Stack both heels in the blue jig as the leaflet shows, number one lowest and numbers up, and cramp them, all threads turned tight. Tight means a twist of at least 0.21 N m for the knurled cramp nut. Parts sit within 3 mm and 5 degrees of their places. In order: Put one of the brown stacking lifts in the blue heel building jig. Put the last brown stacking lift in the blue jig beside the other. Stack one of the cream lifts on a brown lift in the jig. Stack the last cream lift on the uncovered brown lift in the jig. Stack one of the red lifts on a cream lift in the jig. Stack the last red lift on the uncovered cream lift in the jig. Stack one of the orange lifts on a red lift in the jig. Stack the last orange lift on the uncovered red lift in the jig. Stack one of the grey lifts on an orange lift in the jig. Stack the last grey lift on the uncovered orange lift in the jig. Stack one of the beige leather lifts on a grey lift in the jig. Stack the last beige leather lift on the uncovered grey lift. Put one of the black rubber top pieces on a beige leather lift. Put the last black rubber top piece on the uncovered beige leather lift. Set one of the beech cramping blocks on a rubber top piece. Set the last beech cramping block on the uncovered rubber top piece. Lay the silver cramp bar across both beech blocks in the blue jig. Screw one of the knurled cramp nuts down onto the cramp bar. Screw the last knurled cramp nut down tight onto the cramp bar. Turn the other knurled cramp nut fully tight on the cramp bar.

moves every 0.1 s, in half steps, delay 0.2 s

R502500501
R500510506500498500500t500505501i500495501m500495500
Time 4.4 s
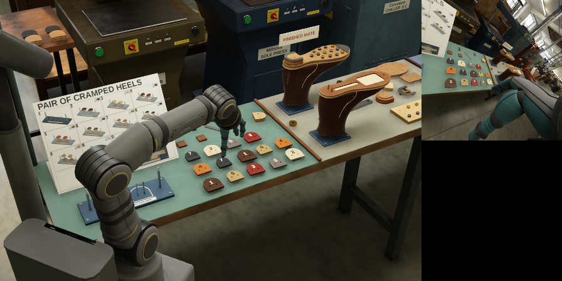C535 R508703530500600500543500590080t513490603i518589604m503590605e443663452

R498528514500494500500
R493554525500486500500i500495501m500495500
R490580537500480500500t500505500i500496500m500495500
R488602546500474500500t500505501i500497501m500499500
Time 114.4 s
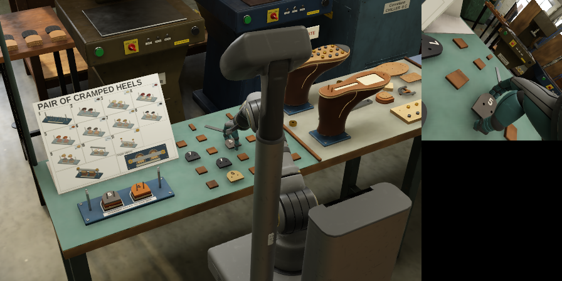C535 R512778634500600500456500590056t513505605i518575605m504574605e531691545

Rt500504500i500496500m500495500
R500500500t500503500i500496500
R500492500t500505500m500498500
R499482498t501516498i500491499m500495499
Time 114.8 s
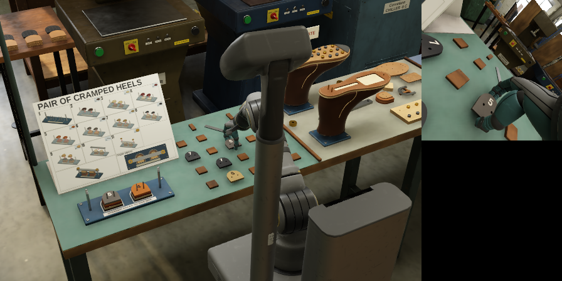C535 R512778634500600500456500590048t513509605i518570605m504569606e531691545

R489464489t501526495i500486498m500492498
R475448477t501527495i500484498m500491498
R455436459t501524495m500489498
R438428444t501520496i499487498m500491498
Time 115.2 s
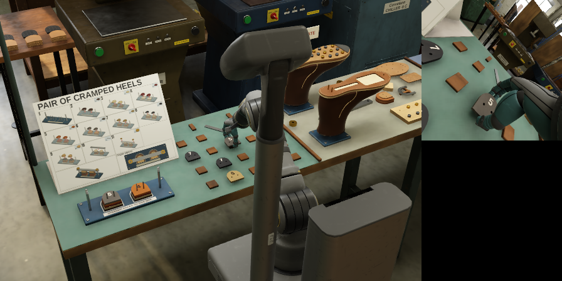C535 R510773632500600500456500590044t513512604i518568605m503569605e529688542

R426426435t501515498i499491499m500493499
R421426430t501511498i499493499m500494499
R418432427t501508499i499495499m501495499
R413442423t501507500i499497500m501496500
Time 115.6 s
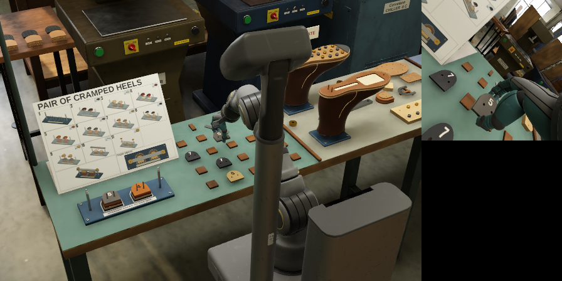C535 R498760621500600500456500590045t513511605i518568605m503568605e524678530

R410456418t500507500
R406470415t500509499i500496500m500496499
R405482415t500513499i500493500m500494499
R405490415t500515498i500491499e462496434
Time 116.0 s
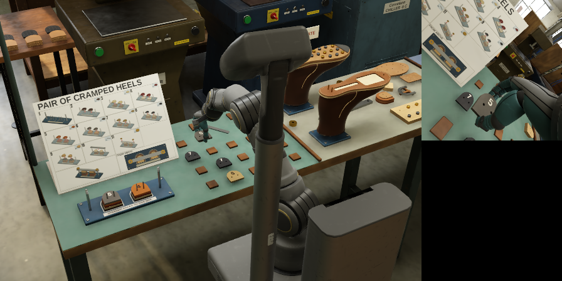C535 R482752607500600500456500590046t513510605i517569605m504568606e519672517

R403496414
R403498412t500514498i500492499
R403500412t500513498i499493499
R403500412t500512499i499494500
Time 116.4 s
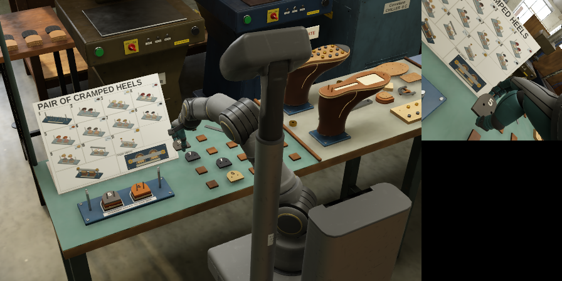C535 R465750591500600500456500590045t513510605i518568605m503568606e512672506

R403502414t500511499
R405508415t500510499i500495500m500495499
R415526424
R430544436
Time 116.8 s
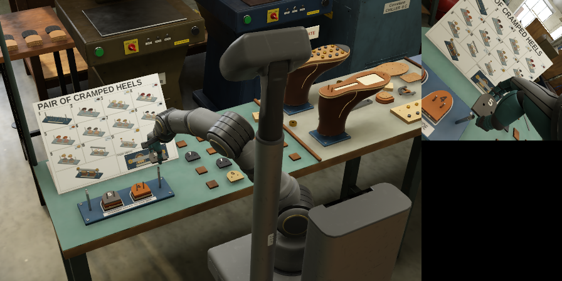C535 R447751576500600500456500590045t513510605i517568606m503568606e505675495

R455556459
R478554482m501495499
R495540497
R502526501
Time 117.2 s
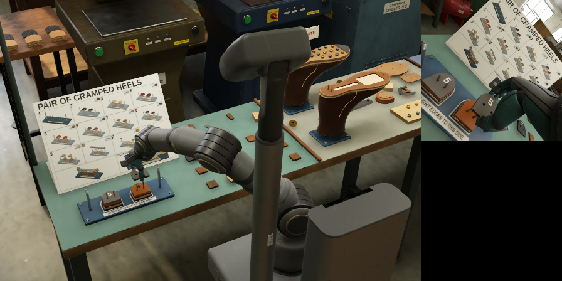C535 R437760567500600500456500590045t513510605i518568606m503568606e499680491

hold
Rt500511499i499494499
hold
hold
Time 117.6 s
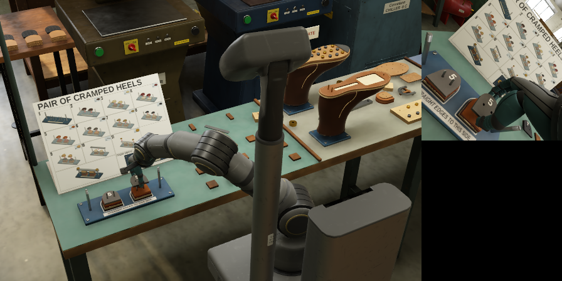C535 R437763567500600500456500590045t513510605i518568606m504568606e497682491

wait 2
R503498503
hold
R503498503
hold
